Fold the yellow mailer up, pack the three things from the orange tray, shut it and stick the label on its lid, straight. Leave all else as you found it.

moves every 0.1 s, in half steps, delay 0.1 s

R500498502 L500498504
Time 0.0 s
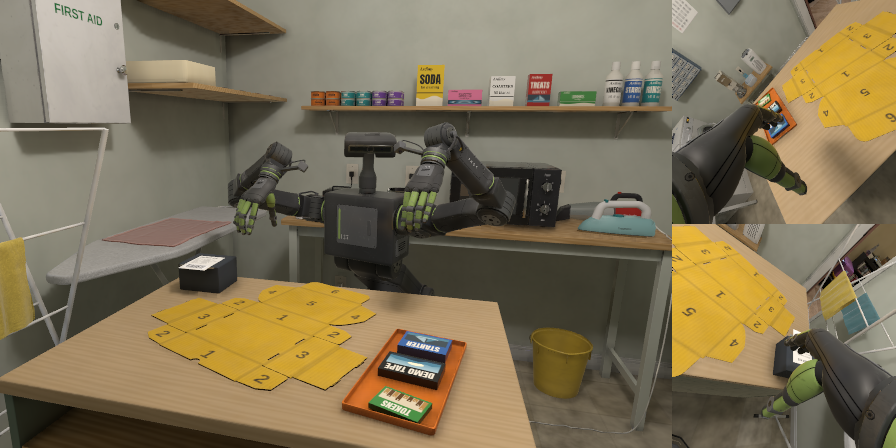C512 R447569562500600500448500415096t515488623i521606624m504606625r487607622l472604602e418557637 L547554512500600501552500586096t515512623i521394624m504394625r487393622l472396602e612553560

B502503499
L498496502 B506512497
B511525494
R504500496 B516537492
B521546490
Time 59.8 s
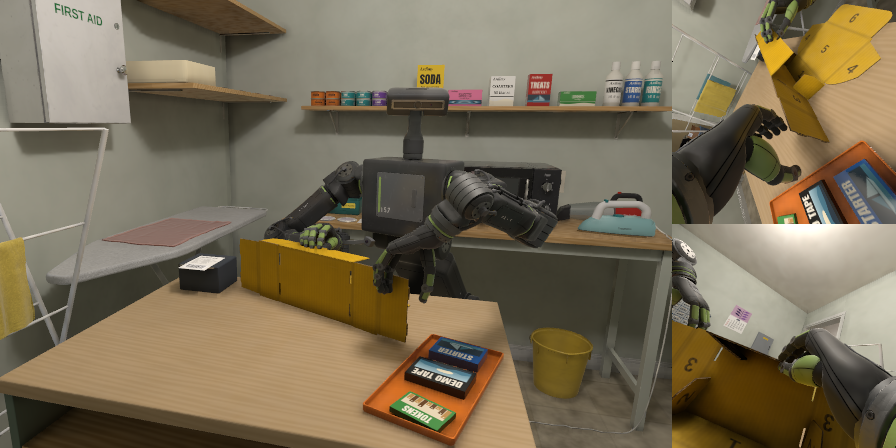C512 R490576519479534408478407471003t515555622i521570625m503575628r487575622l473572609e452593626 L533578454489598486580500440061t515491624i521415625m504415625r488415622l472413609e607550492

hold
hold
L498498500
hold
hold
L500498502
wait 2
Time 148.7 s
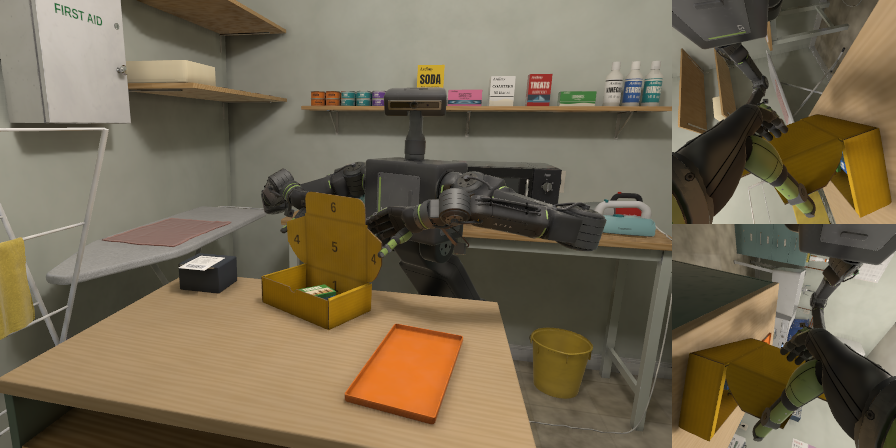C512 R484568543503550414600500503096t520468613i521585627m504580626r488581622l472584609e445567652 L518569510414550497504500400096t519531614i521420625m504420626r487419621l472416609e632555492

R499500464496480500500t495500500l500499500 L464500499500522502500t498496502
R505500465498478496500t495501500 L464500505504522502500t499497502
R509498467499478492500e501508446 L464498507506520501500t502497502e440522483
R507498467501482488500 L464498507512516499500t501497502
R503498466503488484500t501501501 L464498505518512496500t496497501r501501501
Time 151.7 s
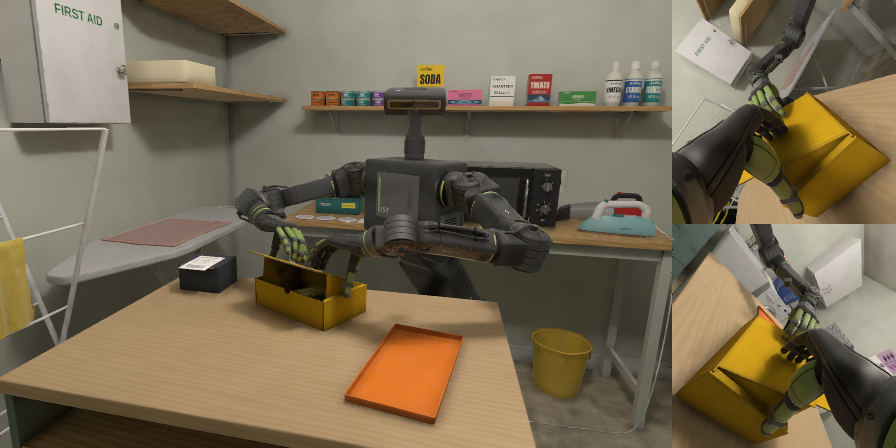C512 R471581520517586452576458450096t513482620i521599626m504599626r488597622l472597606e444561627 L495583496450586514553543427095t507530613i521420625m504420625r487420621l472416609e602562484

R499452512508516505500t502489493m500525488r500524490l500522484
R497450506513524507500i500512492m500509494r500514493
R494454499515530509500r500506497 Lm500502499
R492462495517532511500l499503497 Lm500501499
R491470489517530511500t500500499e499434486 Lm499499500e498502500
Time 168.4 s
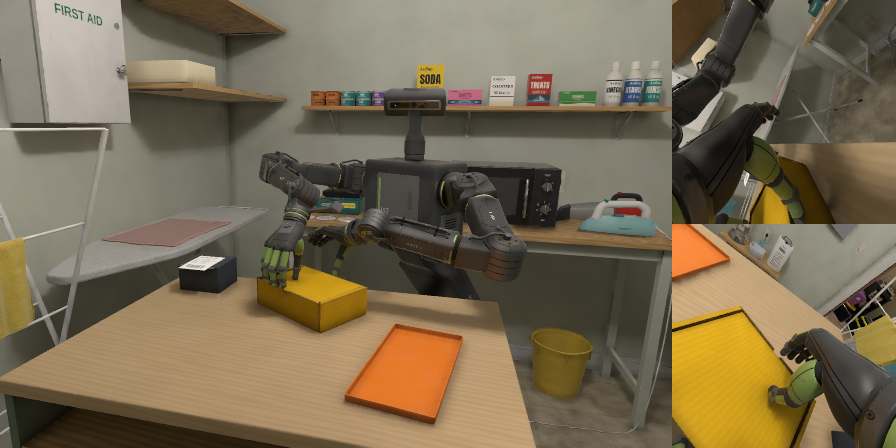C512 R471588504498600494461493408058t515513624i521586625m504586625r488586621l473587610e452532601 L492589542449584519529538412096t509536608i521381616m504381617r487380613l472385594e590567485

Rt499490500 Lt500502497
Rt499490500 Lt498502497
Rt499489500 Lt496502497
Rt499490500 Lt497501498
Rt499490500 Lt500502497
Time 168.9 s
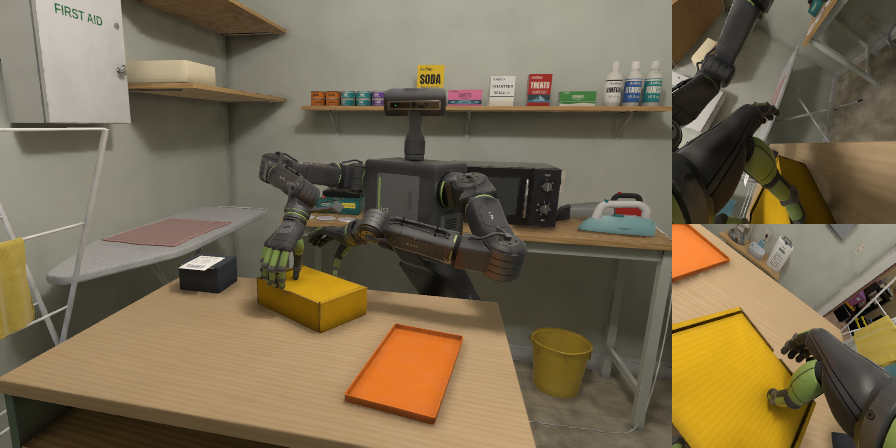C512 R472588504498600493461493408063t515508624i521586625m504586625r488586621l473589609e452532601 L492589542449584519529538412096t509536606i521381616m504381617r487380613l472385594e590567485

Lt502502497
Lt503502498
Lt504495506
Rt500495499 Lt504492509
Rt500497500 Lt503491509
hold
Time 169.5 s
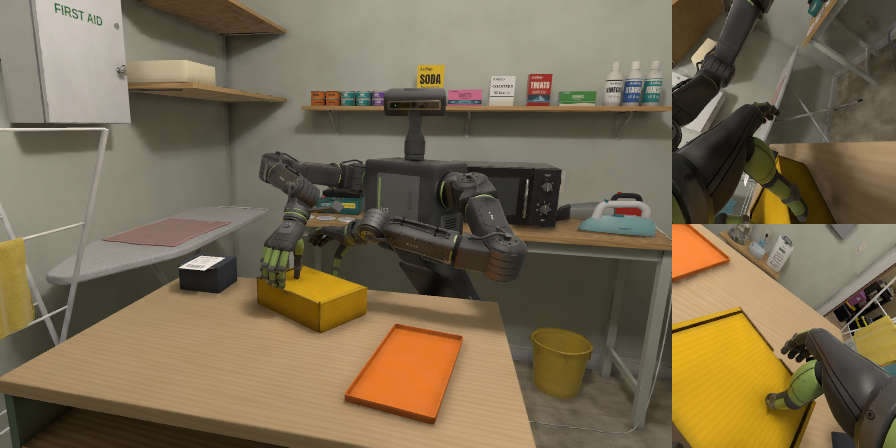C512 R472588504498600494461493408068t514503624i521586625m504586625r488586621l473589609e452532601 L492589542449584519529538412096t514529614i521381616m504381617r487380613l472385594e590567485

Rt501499500 Lt501499501i500503502m500502502r500502502l500502502
R500496504t501500500 L512488495500502500500t501494504i500512508m500512508r500512508l500511508
R500480504 L527472486500504500500t500489507i500512508r500512508l500511508
R498464504t500501500 L538464479500506500500t500489506i500514507m500513505r500514506l500510507
R499456508t500503500 L540462478500506498500t500491504i500515503m500514501r500514502l500509505
R496458518 L537464469497502494500t500487504m500512500r500513500
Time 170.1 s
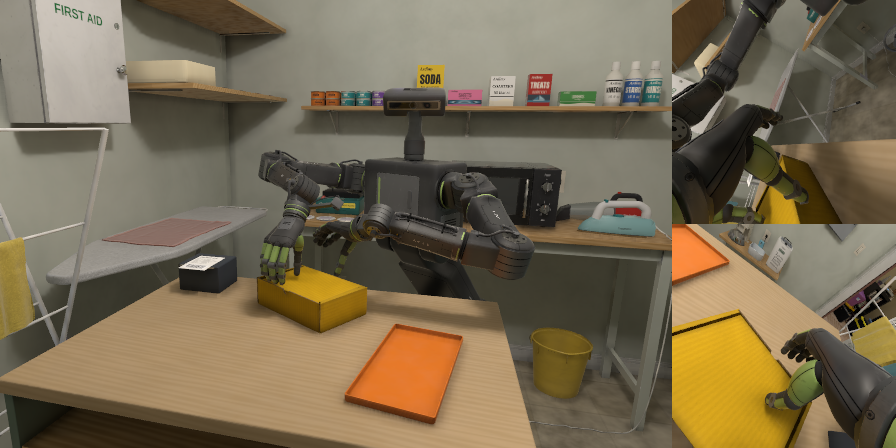C512 R471583504498600493461493408067t515504624i521586625m504586625r488586621l473589609e452529602 L498583538450584521526538411096t515518621i521395625m504395625r487394622l472396603e596564484

R489464533t500503500 L534466457495494490500t500489503i500512500m500512500r500512500l500506503
R484470544e484480542 L527470445493486487500t500492502i500511500m500513500r500512500l500502501e534460493
R480478552 L521476440492480483500t500495501i500512500m500512500r500513500
R481482556 L517480438492476481500t500493500i500512500m500512500r500512500l501505502
R481484556 L515482438490474479500t500487500i500511500m500512500r500512500l501517503
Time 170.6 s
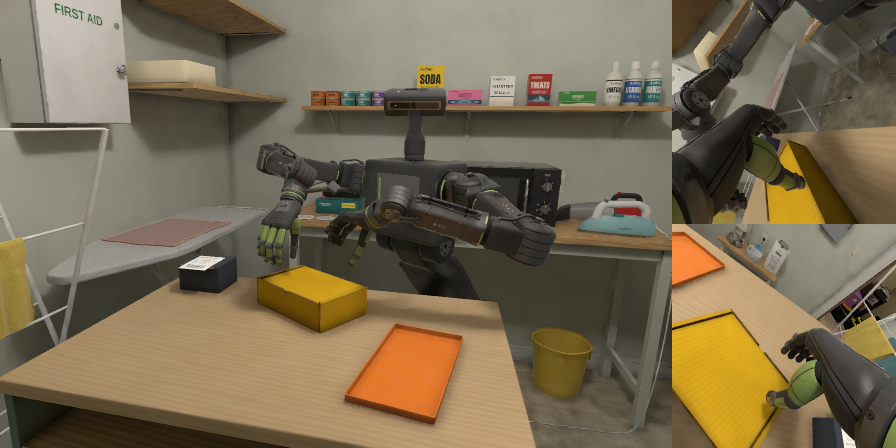C512 R467575516497600493461492408064t515507624i521586625m504586625r488586621l473589609e448525614 L507575522459591510543528414071t515503624i521417625m504417625r487417621l472404606e605555483

R483482554 L515482438490474479500t500488500i500512500m500512500r500512500l500520503
R483482554 L515482438490476481500t500488500i500505500m500505500r500505500l500515501
R483482554 L515482438490476481500t500488500i500505500m500505500r500504500l500504500
R481482554e491492553 L517482438490476481500t500488500i500502500m500502500l500504500
R481482554e493492555 L517482438490476481500t500497500i500501500m500501500
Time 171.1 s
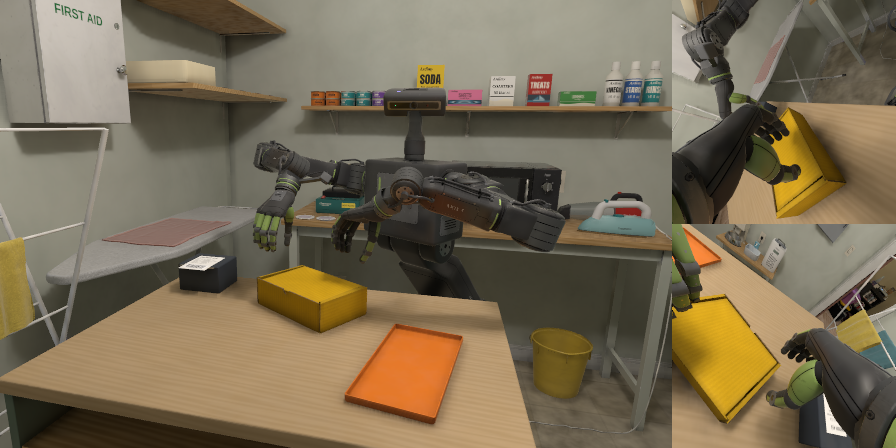C512 R463571529497600493461492408064t515507624i521586625m504586625r488586621l473589609e444524628 L511572505475597495563513424043t515486624i521428626m504428625r487427622l472423609e607548482

R483484554e495494555 L515482438490476481500t501491499i500506499m500503500
R489490539e495500541 L510486459495482486500t500495500i501500500m500501500
R496492518 L505492484497492494500t501489498i500505499m500503499
R500498504 Lt500499500i500497500m500499500
R500498500
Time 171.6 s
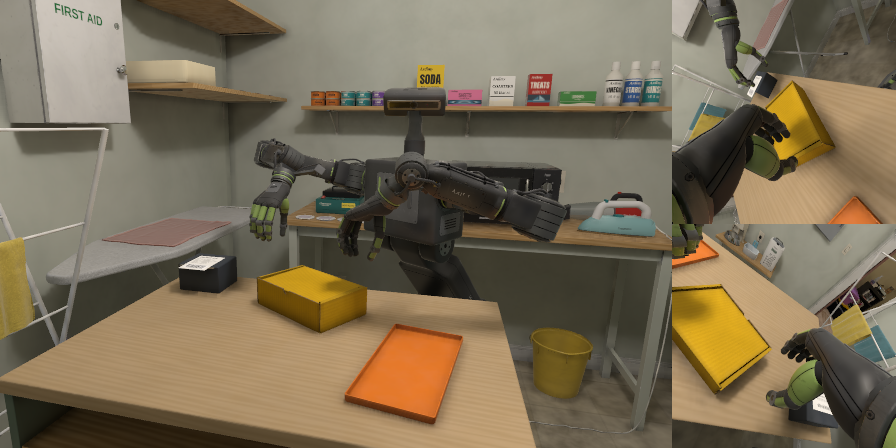C512 R459569538497600493461492408064t515507624i521586625m504586625r488586621l473589609e443523637 L514569494488599488575501434028t516474623i521432625m504431625r487428622l472426609e606545482

hold
B500498505
B502494516
B504488530
B505482544
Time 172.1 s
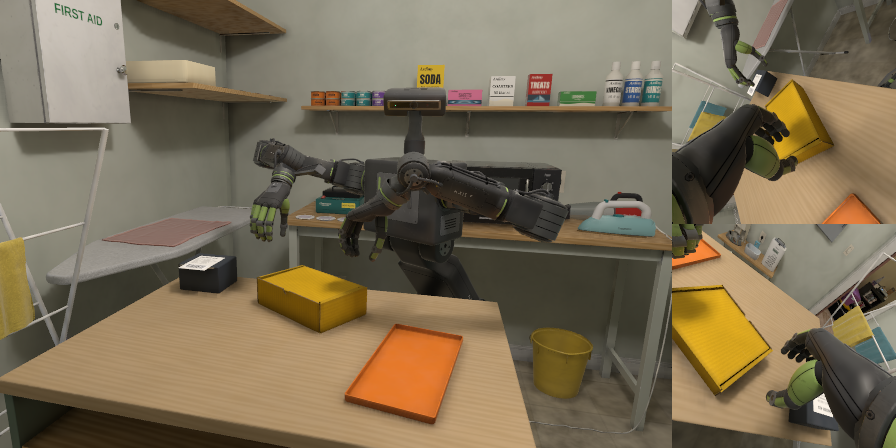C512 R461568534497600493465493406064t515507624i521586625m504586625r488586621l473589609e440523632 L518569493488598487578501437033t515477624i521429625m504429625r487428622l472426609e610545485

B506478555
B508475564
B509473570
B509471573
B509472573
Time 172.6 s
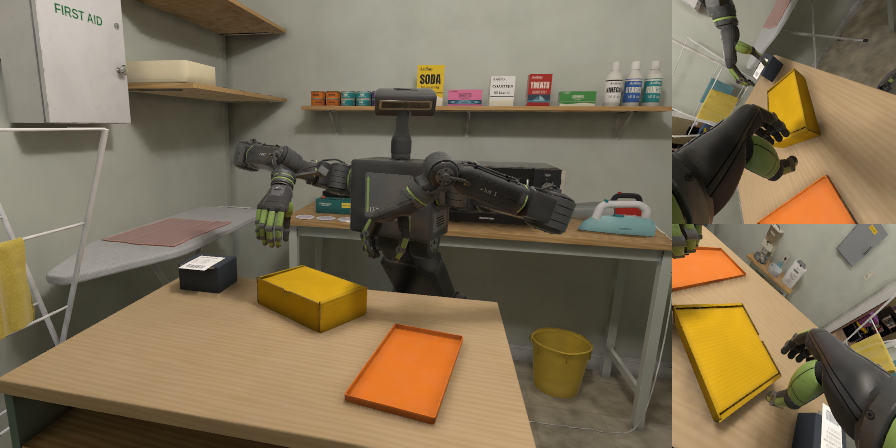C512 R468569518499600493489493401064t515507624i521586625m504586625r488586621l473589609e425523608 L533569491492598485591501458033t515477624i521429625m504429625r487428622l472426609e625545506

B509473569
B508476563
L500498502 B506479554
B505483543
B503488529
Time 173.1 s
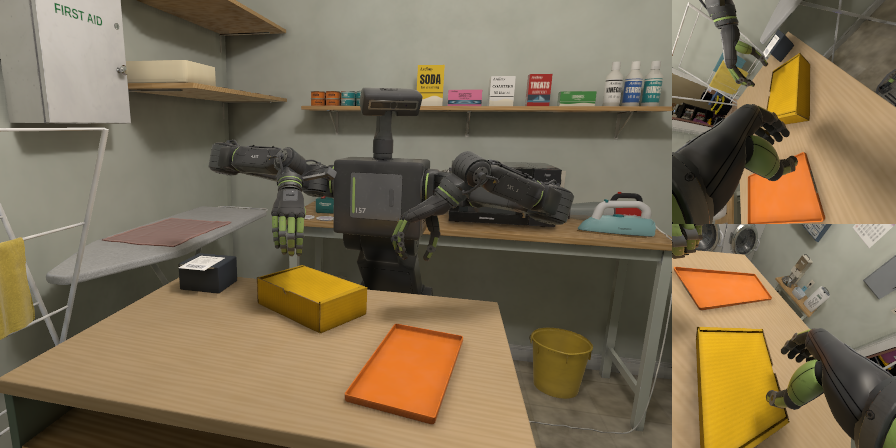C512 R478569505501600493510493401064t515507624i521586625m504586625r488586621l473589609e416523582 L547569493495598483598501478033t515477624i521429625m504429625r487428622l472426609e634545528

B502494515
hold
hold
hold
hold
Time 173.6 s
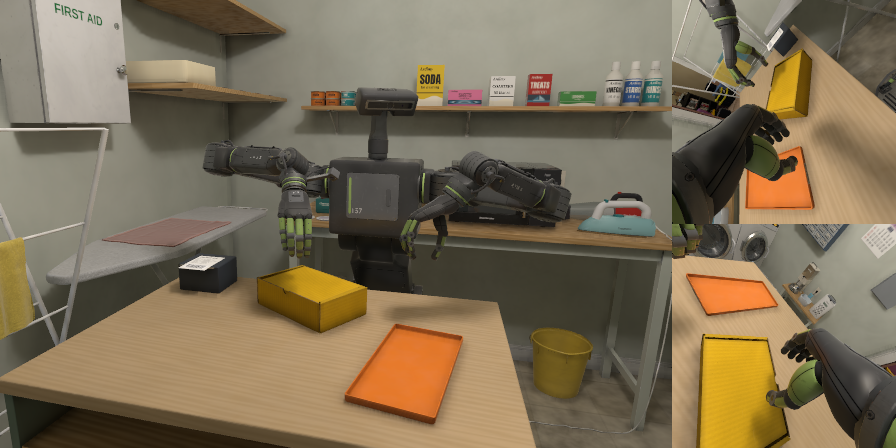C512 R481568503501600493514493401064t515507624i521586625m504586625r488586621l473589609e416523579 L550569493496598483598501482033t515477624i521429625m504429625r487428622l472426609e635545531

hold
hold
Rt500499500i500502500m500499500
Rt500495501i498507501m500487496r500492499l500497501
Rt500488500i496512500m500469480r500473489l503478501
